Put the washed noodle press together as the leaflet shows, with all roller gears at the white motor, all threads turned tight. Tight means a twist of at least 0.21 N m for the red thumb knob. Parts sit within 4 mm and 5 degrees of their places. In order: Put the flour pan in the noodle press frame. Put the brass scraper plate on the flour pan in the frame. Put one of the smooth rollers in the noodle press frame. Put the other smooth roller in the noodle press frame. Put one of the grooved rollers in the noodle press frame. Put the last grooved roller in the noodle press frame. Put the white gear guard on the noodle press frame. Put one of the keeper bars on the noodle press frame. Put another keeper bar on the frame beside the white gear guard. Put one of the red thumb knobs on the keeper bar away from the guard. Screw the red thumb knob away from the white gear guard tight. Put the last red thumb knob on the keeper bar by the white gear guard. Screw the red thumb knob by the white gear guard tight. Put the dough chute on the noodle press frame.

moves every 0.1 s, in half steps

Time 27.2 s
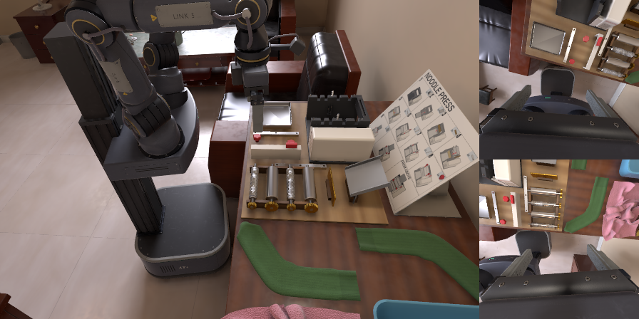C543 R503602390500600500508500400110e427548406 L499608493500600500508500400110e439546544

R498498502 L498498502
B500498496
B500494487
B500489474
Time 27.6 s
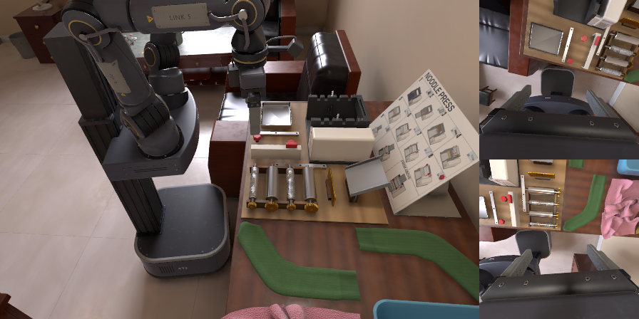C543 R502601388500600500506500400110e426548404 L499608491500600500506500400110e440546542

B500483461
B500478450
B499474440
B499472433
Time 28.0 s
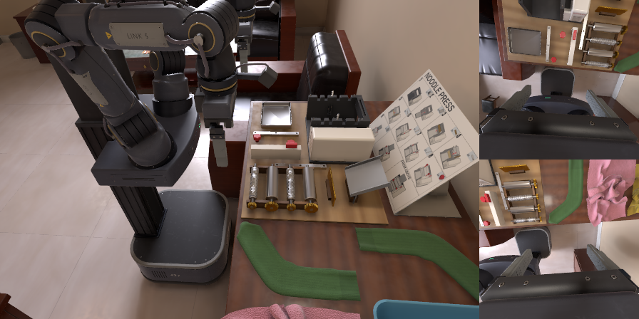C543 R484602362500600500489500401110e414548393 L499608464500600500489500401110e449546528

B499469427
B499468426
B499468426
B499469428
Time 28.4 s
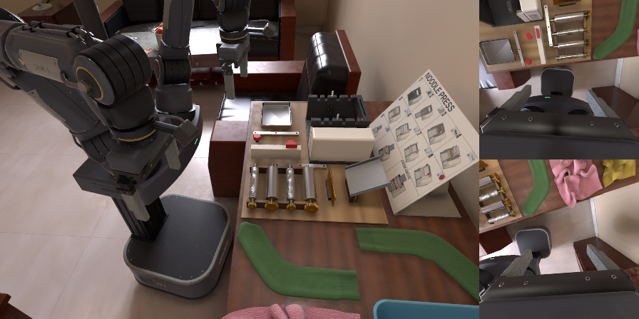C543 R455602333500600500467500406110e394548380 L492608429500600500467500406110e457546503

B499471432
B499475440
B499478449
B499482459
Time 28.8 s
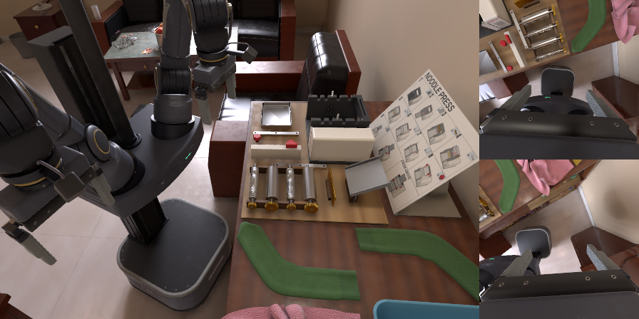C543 R428602316500600500451500413110e374548372 L481608404500600500451500413110e460546482

B500488472
L500500504 B500494484
hold
hold
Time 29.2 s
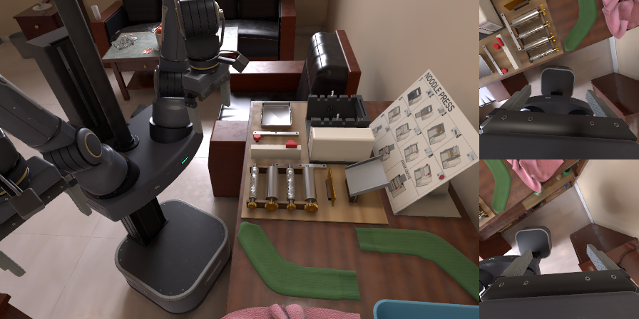C543 R421602313500600500448500415110e368548371 L478608399500600500448500415110e460546475

hold
hold
R498498502 L510516525500498500460
L525534554500496500460
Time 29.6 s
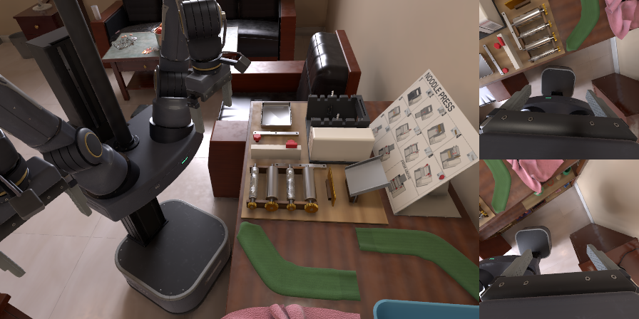C543 R421602313500600500448500415110e369548371 L480611402500600501449500414110e460546476

L539550577500492500460
L544560588500490500500
L545562594500488500460
L547564596500488500460
